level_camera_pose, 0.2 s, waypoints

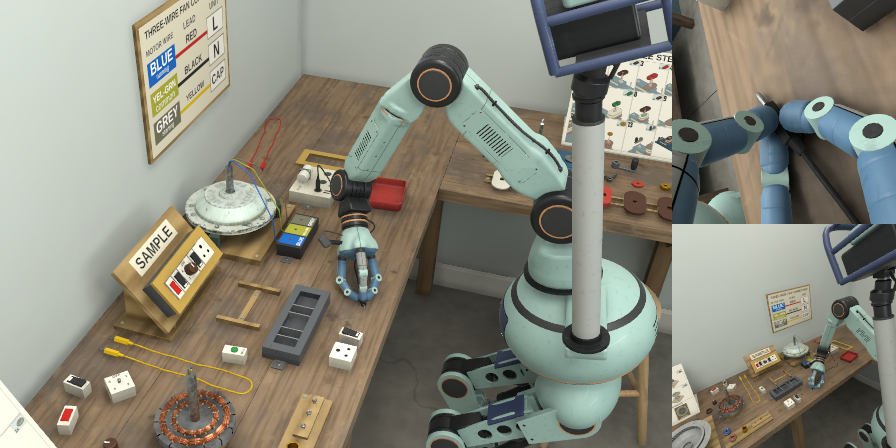R 93 1103 1324, 11 62 -77, -9 78 62, 8, tips 0 -13 147, 12 -1 144, -11 -1 145. Base. Camera 1894, 2 57 82, 100 -3 0
R523776581511562423491578562008t500500500i500500500m500500500 B500500500

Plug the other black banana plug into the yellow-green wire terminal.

R523772581511564424492577563000t500507498i494504499m507503499
